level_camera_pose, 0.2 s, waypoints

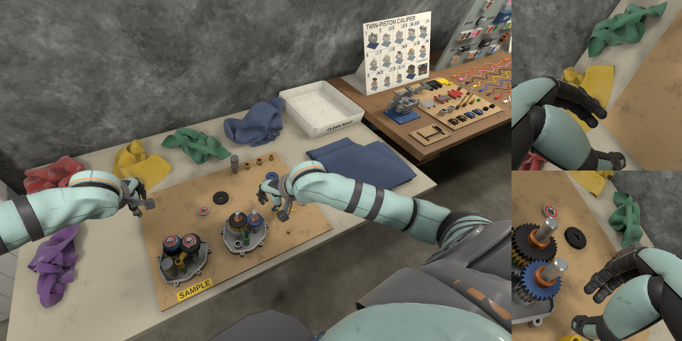R 46 581 388, 1 100 -1, -67 1 74, 24, tips 13 21 104, 20 57 105, 5 58 105. L -283 528 349, 0 100 0, 23 0 -97, 38, tips 12 -14 104, 20 -64 105, 5 -64 105. Base. Camera 688, 1 75 66, 100 -1 0
R511645347501600499433501574024t500500500i500500500m500500500 L429632337500600500523500403038t500500500i500500500m500500500 B500500500

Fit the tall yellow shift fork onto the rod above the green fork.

R514649349500600499423500563024
